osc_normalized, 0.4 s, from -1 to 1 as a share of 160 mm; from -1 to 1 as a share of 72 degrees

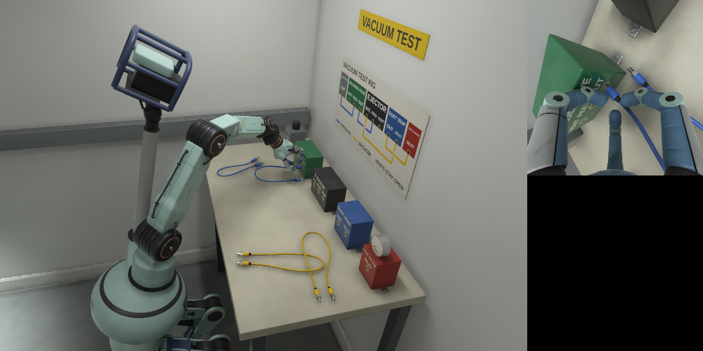R 574 328 62, 61 1 -80, -80 -3 -61, 21, tips 0 -20 134, 15 9 133, -16 9 132. Base. Camera 79 -973 911, 22 81 -55, 97 -24 2

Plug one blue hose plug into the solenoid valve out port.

[-0.126, -0.001, 0.104, 0.001, -0.056, -0.016, 0.71, 0.000, 0.018, -0.009, 0.000, 0.000, 0.000, 0.000, 0.000, 0.000, 0.000, 0.000, 0.000]
